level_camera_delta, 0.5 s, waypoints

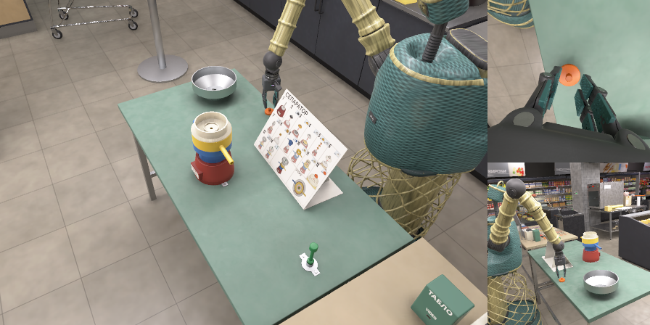R 134 1128 1542, 0 100 -1, -99 0 -13, 36. Base. Camera 1192, 0 71 70, 100 0 0

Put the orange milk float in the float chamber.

R500530498 B500500500
